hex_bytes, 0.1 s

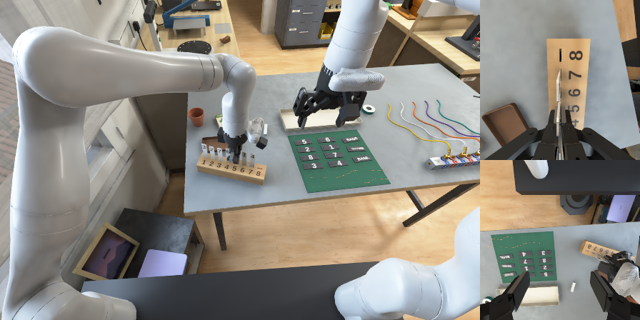R 196 364 396, 0 100 0, -100 0 -6, 85. L -13 587 461, 0 100 0, -25 0 -97, 1. Camera 659, 0 79 61, 100 0 0

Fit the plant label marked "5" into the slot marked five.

800800800800800800003800800800800800800D45
